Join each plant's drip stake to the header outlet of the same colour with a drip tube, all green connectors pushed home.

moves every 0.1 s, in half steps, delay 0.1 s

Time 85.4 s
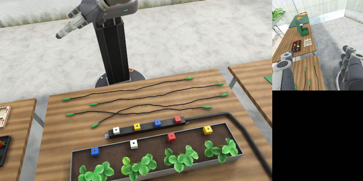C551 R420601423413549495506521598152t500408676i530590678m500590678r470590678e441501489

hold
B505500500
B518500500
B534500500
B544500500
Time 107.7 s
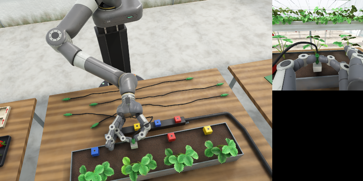C551 R486667319511516402401506490005t500484658i530594676m500512661r470594676e397625433

R501520502501500502500e505490490
R500522503e505490490
R500526503e506498495
R500530503e504506499
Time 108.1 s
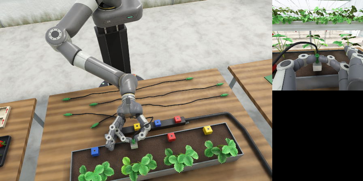C551 R486668319511516402401505490005t500484658i530594676m500512661r470594676e398622431

R500534503
R500538503
hold
hold
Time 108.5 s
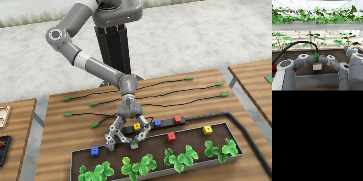C551 R486669319511515402401505490005t500484658i530594676m500512661r470594676e398623431

hold
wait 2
R501522502
R500514500
R502504499
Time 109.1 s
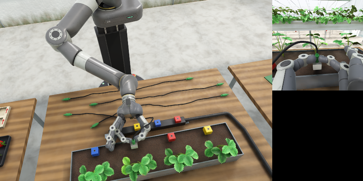C551 R486669319511516402401505490005t500484658i530594676m500512661r470594676e398622431

R502498499
R502496499
hold
hold
R500500500t500511494m500482489
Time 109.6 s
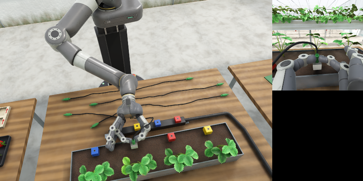C551 R486669319511517402401505490005t500484658i530594676m500512661r470594676e398621431

R498502501t500499500m500499500
Rt500498500m500501500
Rt500497500m500503500
R500504500t500497500m500503500
Rt500492500i500509496m500509499r500509496
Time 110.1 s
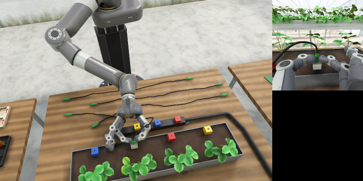C551 R486669320511517402401505490009t500481658i530594676m500513662r470594676e397622431

R500500500i500517491m500509499r500519490
Rt500497500i500517490m500506499r500522486
Ri500516489m500502499r500518487
R500500503i500514490r500512491
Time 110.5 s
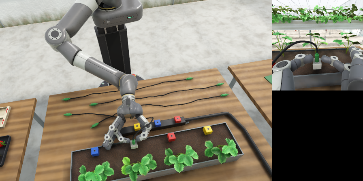C551 R486669320511517402401505490024t500475658i530608669m500522661r470611668e398622431

R499496520t500501500i500511492r500508494
R496492538i500507494
R493478553
R493460559503500500500r500501499
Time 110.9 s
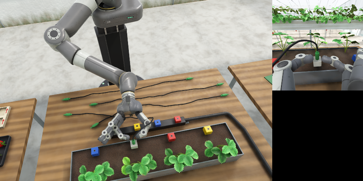C551 R486668324511517402401505490023t500476658i530623659m500522660r470624658e395622433

R493440551514502501500
R495426541527502503500
R498418531532500504500
R498418523532500504500
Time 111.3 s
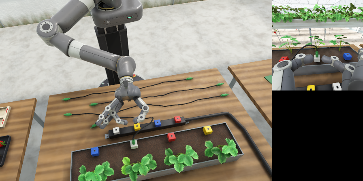C551 R484656335510527404401506491023t500476658i530624657m500522660r470624658e388614436

R500428516527500503500
R502444509520498501500
R503468503
R500488500504500502500
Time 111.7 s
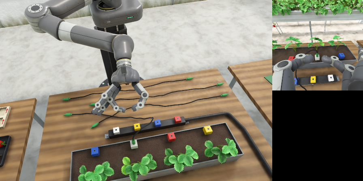C551 R484642339510546412400505492023t500476658i530624657m500522660r470623658e386594435

hold
hold
R495492522501498502500
R487482546504496505500t500502499i500499501m500496499r500500499
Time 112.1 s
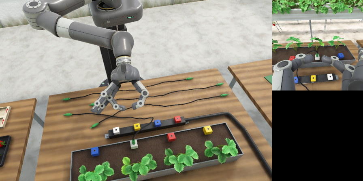C551 R484640339509547412400505492023t500476658i530624657m500522660r470623658e386592434

R474476559509488511500t500502500i500501500m500498500r500501499e466454540
R463480561514480520500t500503498i500499502m500496498r500501499e458436555
R453488559517478523500t500501500i500501500m500500501r500503497
R450492556518476521500r500505496
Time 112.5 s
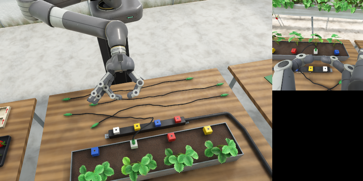C551 R479636351512553416401497483018t500478658i530625657m500519659r470621660e379582443

R445496550520476523500m500501501e467418576
R441500545520476523500r500503497e477422575
R437506541520476523500e483428572
R436508536520476523500e489436567
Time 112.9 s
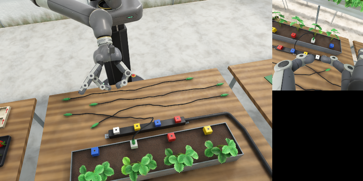C551 R467636363516566427408484465018t500478658i530625657m500520660r470625657e372565459

R434510530520476523500e497440561
R433514526520476523500e503446550
R432518522520476523500e504458539
R432522516520476523500e502472527
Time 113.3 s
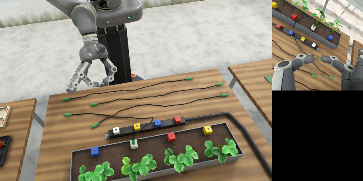C551 R452638370516578440420475446018t500478658i530625657m500520660r470624657e370552472

R431526512520476523500e502486514
R431526509520476523500e500496506
R431528506518478524500e500502497
R434532504518478524500e501506489
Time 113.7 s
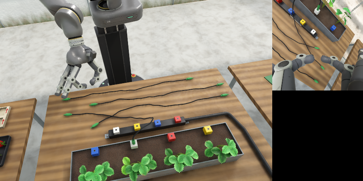C551 R437644374511588454436471428018t500478658i530625657m500520660r470624657e370549477

R436532499518476524500e503510482
R436534497518476524500
R438536495518476524500
R439540494518478524500
